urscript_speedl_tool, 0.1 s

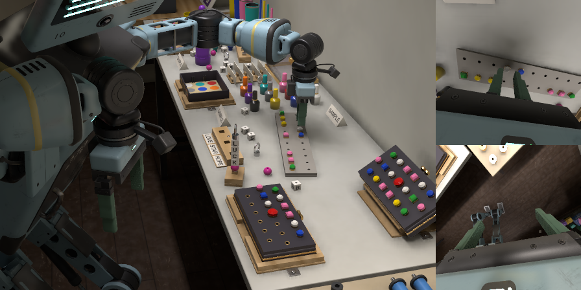R -153 567 805, 0 100 0, -23 0 -97, 110. L 231 773 1503, -1 100 0, 0 0 -100, 23. Base. Camera 827, 0 50 87, 100 0 0

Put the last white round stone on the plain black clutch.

speedl(in_tool([0.000, 0.000, 0.000, 0.00, 0.00, 0.00]), a=5) # right
rq_move(0) # right
speedl(in_tool([0.002, -0.004, 0.000, 0.00, 0.00, 0.00]), a=5) # left
rq_move(202) # left
set_base([0.000, 0.000, 0.00])
